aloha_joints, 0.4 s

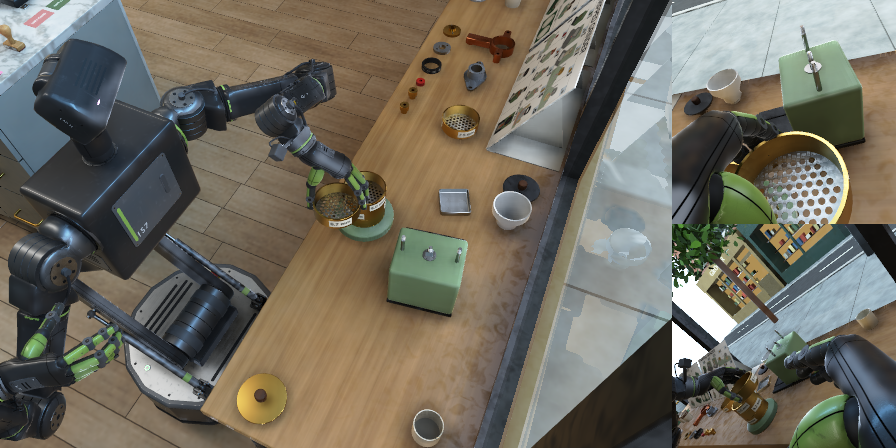R joints 8 40 66 131 -52 93 -109, 228 -285 290, -6 99 -13, 100 7 7, 96, tips 15 -12 123, 21 106 124, 4 106 125, -13 107 122, -28 104 102. L joints 80 52 -52 131 61 -104 94, 444 179 176, 18 -28 -94, -92 -40 -5, 95, tips 18 5 124, 22 -107 123, 3 -102 126, -14 -95 121, -28 -105 102. Torso joints 280. Base. Camera 798 -412 1085, -30 49 -82, 89 46 -5
[1.394, 0.905, -0.906, 2.284, 1.063, -1.807, 1.636, 0.99, 0.018, 0.005, 0.124, 0.022, -0.107, 0.123, 0.003, -0.102, 0.126, -0.014, -0.095, 0.121, -0.028, -0.105, 0.102, 0.133, 0.701, 1.154, 2.290, -0.905, 1.620, -1.908, 1.00, 0.015, -0.012, 0.123, 0.021, 0.106, 0.124, 0.004, 0.106, 0.125, -0.013, 0.107, 0.122, -0.028, 0.104, 0.102, 0.280, 0.000, 0.000, 0.000]

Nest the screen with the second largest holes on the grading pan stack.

[1.430, 1.169, -0.854, 2.242, 1.195, -1.709, 1.496, 0.83, 0.012, -0.013, 0.124, 0.022, -0.097, 0.125, 0.004, -0.083, 0.125, -0.012, -0.082, 0.121, -0.028, -0.105, 0.101, 0.132, 0.700, 1.154, 2.290, -0.905, 1.622, -1.909, 1.00, 0.015, -0.012, 0.123, 0.021, 0.106, 0.124, 0.004, 0.106, 0.125, -0.013, 0.107, 0.122, -0.028, 0.104, 0.102, 0.281, 0.000, 0.000, 0.000]
